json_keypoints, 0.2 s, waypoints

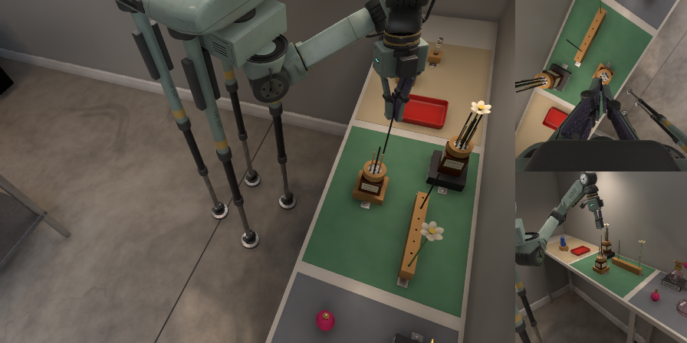R 619 -21 297, 17 -15 -97, -65 -76 0, 2. Base. Camera 830 -571 868, -47 36 -81, 73 68 -12
{"arm": {"points": [598.3, -3.2, 414.3, 626.2, -12.1, 297.4, 611.5, -29.1, 297.3]}, "base": [0.0, 0.0, 0.000]}

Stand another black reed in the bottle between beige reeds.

{"arm": {"points": [596.9, -2.6, 403.2, 624.8, -12.3, 286.4, 611.9, -27.7, 286.4]}, "base": [-0.4, -0.3, 0.000]}
